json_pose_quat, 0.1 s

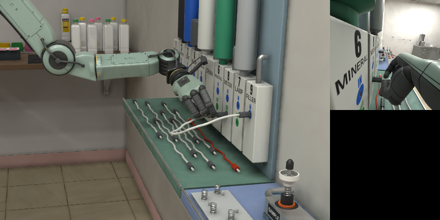R 734 -307 108, 45 -44 -78, -32 -89 31, 0, tips 22 41 128, 25 67 130, 8 53 82, -13 51 74. Camera 160 -1747 552, 27 93 -26, 96 -28 2
{"arm": {"position": [0.734, -0.307, 0.108], "rotation": [0.201, 0.936, -0.116, 0.264], "gripper": 0.000, "thumb": [0.022, 0.041, 0.128], "index": [0.025, 0.067, 0.130], "middle": [0.008, 0.053, 0.082], "ring": [-0.013, 0.051, 0.074]}}

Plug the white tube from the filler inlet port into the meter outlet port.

{"arm": {"position": [0.733, -0.308, 0.108], "rotation": [0.201, 0.937, -0.117, 0.262], "gripper": 0.009, "thumb": [0.022, 0.037, 0.128], "index": [0.023, 0.076, 0.130], "middle": [0.008, 0.053, 0.090], "ring": [-0.013, 0.049, 0.080]}}
